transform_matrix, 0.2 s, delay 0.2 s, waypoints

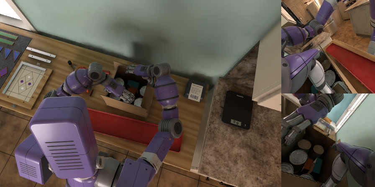R 570 -41 207, 0 6 -100, 15 99 6, 96, tips 15 -37 106, 21 130 107, 4 130 108, -12 131 105. L 423 39 208, -1 -5 -100, 17 98 -5, 96, tips 16 37 106, 21 -129 107, 4 -130 108, -13 -131 104. Base. Camera 132 -187 1219, 33 10 -94, 31 -95 1
right matrix: -0.988 0.151 0.005 0.570 0.151 0.987 0.057 -0.041 0.004 0.057 -0.998 0.207; gripper: 0.096; thumb: 0.015 -0.037 0.106; index: 0.021 0.130 0.107; middle: 0.004 0.130 0.108; ring: -0.012 0.131 0.105
left matrix: -0.986 0.167 -0.012 0.423 0.167 0.985 -0.051 0.039 0.003 -0.052 -0.999 0.208; gripper: 0.096; thumb: 0.016 0.037 0.106; index: 0.021 -0.129 0.107; middle: 0.004 -0.130 0.108; ring: -0.013 -0.131 0.104
base: 0.000 0.000 0.000

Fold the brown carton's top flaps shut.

right matrix: -0.996 0.086 0.009 0.557 0.086 0.984 0.154 -0.003 0.004 0.154 -0.988 0.197; thumb: 0.015 -0.036 0.107; index: 0.021 0.129 0.107; ring: -0.014 0.133 0.104
left matrix: -0.997 0.078 -0.008 0.455 0.078 0.986 -0.147 0.008 -0.004 -0.147 -0.989 0.198; thumb: 0.015 0.037 0.106; ring: -0.013 -0.130 0.105
base: -0.001 0.000 0.000
